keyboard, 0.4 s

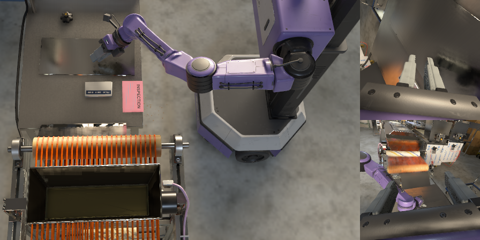R -17 1155 1072, -31 18 -93, -91 -33 24, 94. L -160 1560 887, -67 72 -21, 59 67 44, 21. Camera 2195, 9 92 38, 100 -9 0

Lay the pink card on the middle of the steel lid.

L> d15 r3 s16 i4 q14 j6 z9
